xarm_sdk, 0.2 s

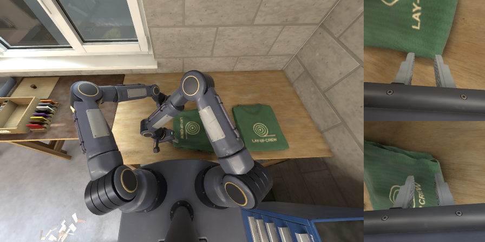R 316 34 834, 0 -50 -87, 1 87 -50, 30. L 543 32 834, 0 -50 -87, 0 87 -50, 30. Base. Head -2 61. Camera 39 -1 1584, 48 -2 -88, -4 -100 0
right.set_servo_cartesian([315.8, 34.3, 834.1, -150.1, 0.0, 179.5])
right.set_gripper_position(235)
left.set_servo_cartesian([542.5, 31.8, 833.7, -150.1, -0.1, 179.9])
left.set_gripper_position(234)
base.move(0.0, 0.0, 0.0)
head.move(-2.4, 60.9)

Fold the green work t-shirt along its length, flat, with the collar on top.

right.set_servo_cartesian([315.8, 39.3, 854.6, -151.0, -1.0, 181.5])
left.set_servo_cartesian([542.8, 39.8, 849.0, -150.6, -1.6, 182.5])
base.move(0.0, 0.1, 0.0)
head.move(-2.5, 60.9)
